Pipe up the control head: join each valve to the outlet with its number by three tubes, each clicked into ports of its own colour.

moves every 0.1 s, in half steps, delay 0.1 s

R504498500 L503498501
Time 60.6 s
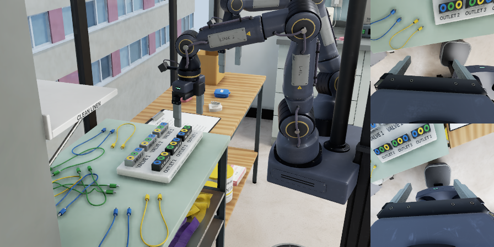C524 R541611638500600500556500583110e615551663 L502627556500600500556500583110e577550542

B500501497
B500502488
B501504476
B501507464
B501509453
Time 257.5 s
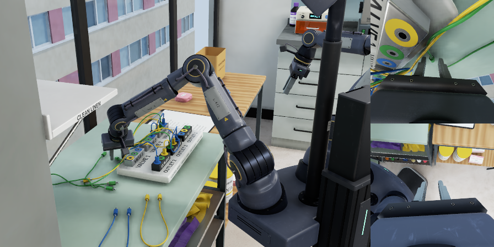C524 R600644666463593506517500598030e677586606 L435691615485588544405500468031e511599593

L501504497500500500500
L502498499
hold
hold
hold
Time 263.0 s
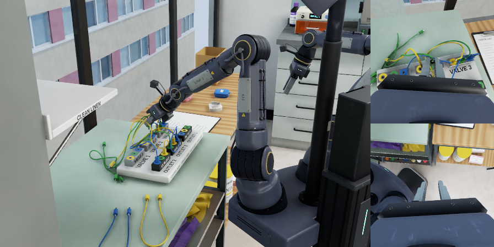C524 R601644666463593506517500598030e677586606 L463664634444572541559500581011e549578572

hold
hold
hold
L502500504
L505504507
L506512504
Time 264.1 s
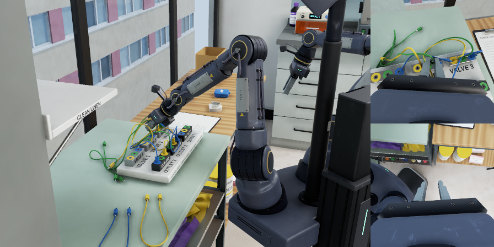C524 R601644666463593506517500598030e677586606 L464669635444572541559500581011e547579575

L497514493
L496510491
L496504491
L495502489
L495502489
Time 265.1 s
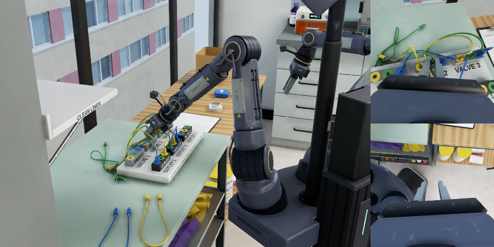C524 R601644666463593506517500598030e677586606 L463673632444572541559500581011e543579574

L502508499
L499510498
L501512497499500498500
L501514497
L501516497
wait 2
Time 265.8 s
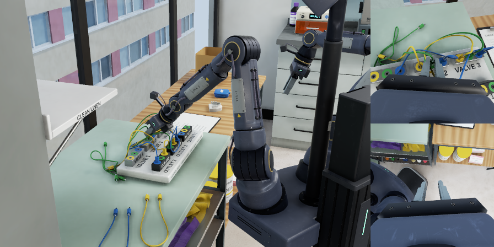C524 R601644666463593506517500598030e677586606 L463674632444571542559500581011e542579574

L501504497501500502500
L503494497505500507500
L499492498505500507500
L497494499
L498504501
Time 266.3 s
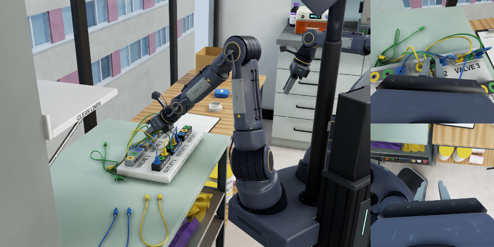C524 R601644666463593506517500598030e677586606 L463673632441568543559500581011e543579573

L500510500
L499512498499500498500
L501510497
L501510497
L501512497
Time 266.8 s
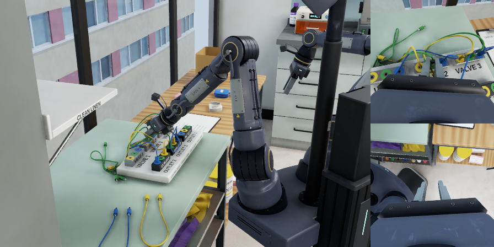C524 R601644666463593506517500598030e677586606 L463675632441568543559500581011e541579574

hold
L501508497498500496500
hold
hold
L501520497497500497500
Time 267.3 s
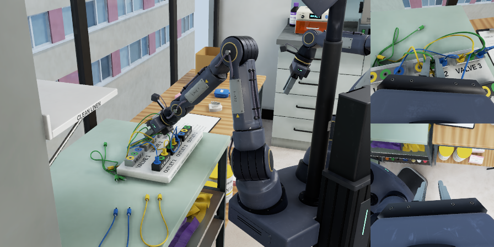C524 R601644666463593506517500598030e677586606 L463675632441568543559500581011e540579574

L500528496496500495500
L502532495495500493500
L502534495494500492500
L502532495
hold
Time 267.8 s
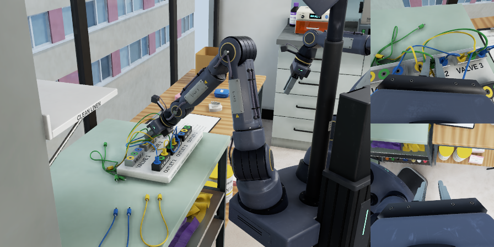C524 R601644666463593507517500598030e677586606 L463677632441569543559499581011e539579575

hold
L502522495495500493500
L501512497496500495500
L501504497497500497500
L501498497
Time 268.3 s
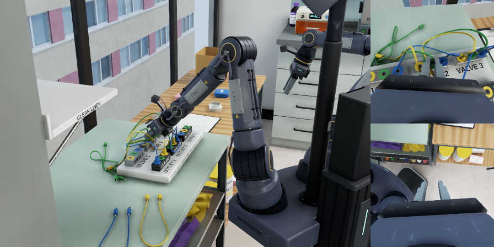C524 R601644666463593506517500598030e677586606 L463677632441569543559500581011e539579575

L501496497499500498500
hold
hold
L501498497
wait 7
L501498497500500500510
hold
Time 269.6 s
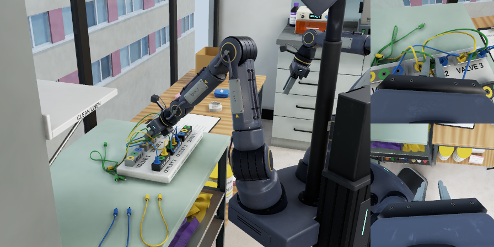C524 R600644666463593506517500598030e677586606 L463677632442569543559500581011e540579575

hold
hold
L503496497
L511480491
L521460483
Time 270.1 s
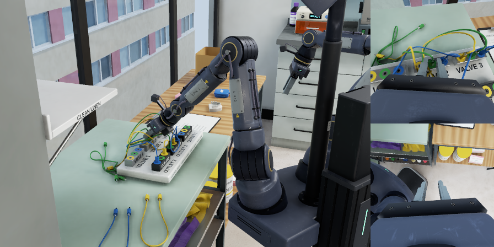C524 R600644666463593506517500598030e677586606 L463676632442569543559500581021e541579575

L529442477
L533434475
L529434477498498494500
L522438480495494487500
L511438480492490475500
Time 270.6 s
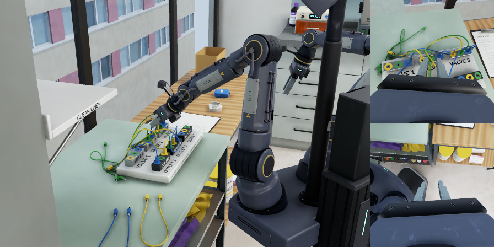C524 R601644666463593506517500598030e677586606 L471660626444572541558499581021e556576565

L499442477488488466539
L473458466484484461500
L450474454480480456500
L440486449477478455500
L437492448477476455500
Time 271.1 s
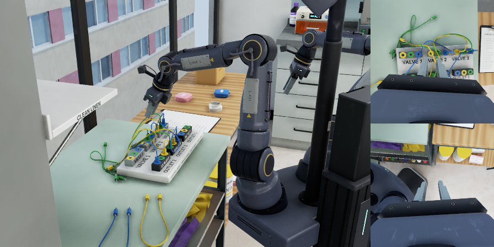C524 R601644666463593506517500598030e677586606 L465648618468592523544493589023e554576567

L440498449477478460500
L446500453480482467500
L453500459486486476500
L465500469489490485500
L483500481495496493500
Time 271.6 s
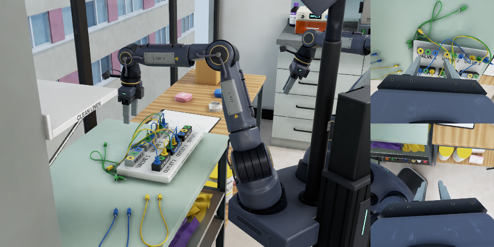C524 R600644666463593506517500598030e677586606 L450648606495600502527499596060e529584581

L495500493
Le499504509
hold
hold
hold
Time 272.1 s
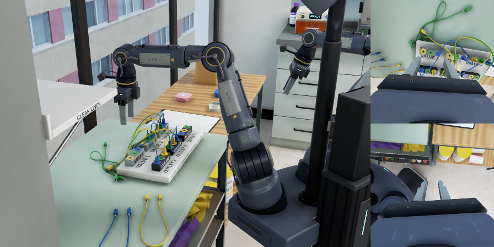C524 R600644666463593506517500598030e677586606 L448648605497600501526500597060e526586583

L482512503500500500496
L460526508500502500500
L441542514500504500500
L433554517500506500500
L441570514500508500496
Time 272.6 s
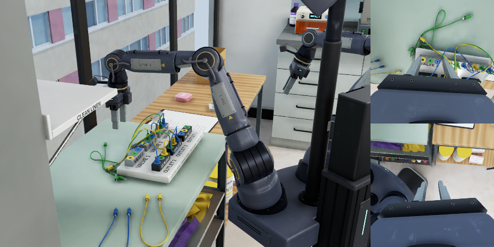C524 R600644666463593506517500598030e677586606 L439655607497600501528500596056e518591587

L456580510500510500500
L474588506500508500496
L488592503500508500500e481534523
L496594500500506500496e486532523
L497590499502504499500e484530520
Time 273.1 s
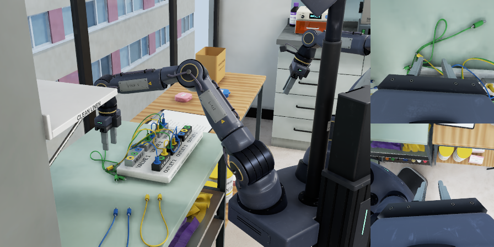C524 R600644666463593506517500598030e677586606 L430679610499600500536500593044e506603593

L500570500503504501496
L501552497501502502500
L502526499500500500496
hold
L502498499500500500496
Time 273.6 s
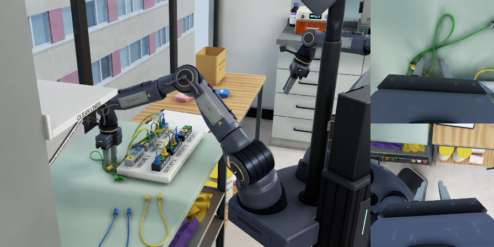C524 R600644666463593506517500598030e677586606 L430694610499600501537500593036e503609597

hold
L501498497501500502496
hold
L500496500500500500496
L500498500
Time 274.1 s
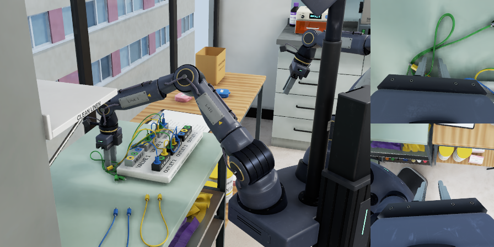C524 R600644666463593506517500598030e677586606 L430693610498600501537500593024e504609597

L502500499500500500496
hold
L501498497500500500496
hold
L500498500500500500496
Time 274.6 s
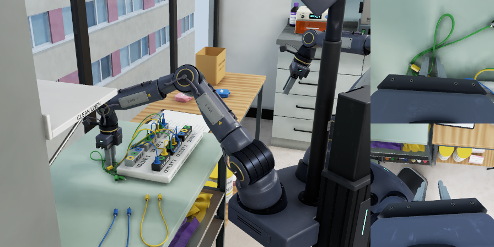C524 R600644666463593506517500598030e677586606 L430694610498600501537500593016e503609597

hold
L502498499500500500497
hold
L501498497500500500497
hold
